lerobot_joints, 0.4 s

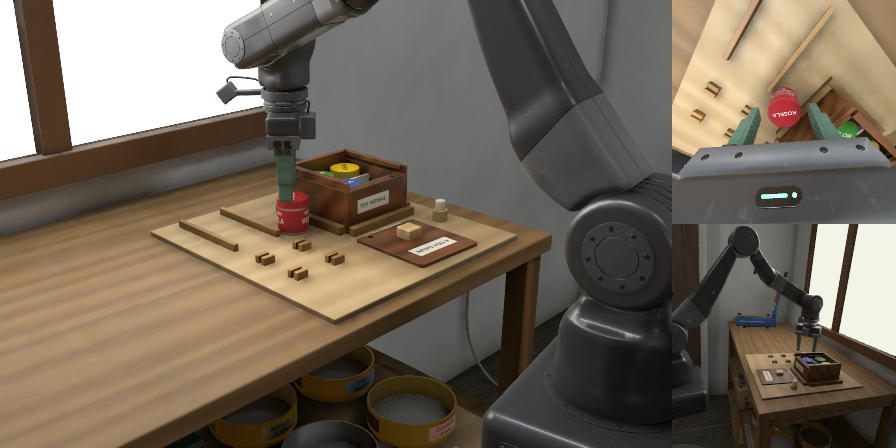R joints 4 42 73 1 65 -39, 613 -87 82, 0 0 -100, 57 -82 0, 66. Torso joints 373. Base. Camera -143 815 474, 55 -75 -36, -81 -59 -1
{"j1.pos": 3.5, "j2.pos": 42.4, "j3.pos": 73.0, "j4.pos": 0.8, "j5.pos": 64.6, "j6.pos": -38.7, "grip.pos": 60, "t1.pos": 373.4, "forward.pos": 0.0, "left.pos": 0.0, "turn_left.pos": 0.0}

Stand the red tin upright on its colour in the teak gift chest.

{"j1.pos": 3.5, "j2.pos": 43.4, "j3.pos": 73.6, "j4.pos": 0.8, "j5.pos": 63.1, "j6.pos": -38.7, "grip.pos": 40, "t1.pos": 373.4, "forward.pos": -0.1, "left.pos": 0.2, "turn_left.pos": 0.0}
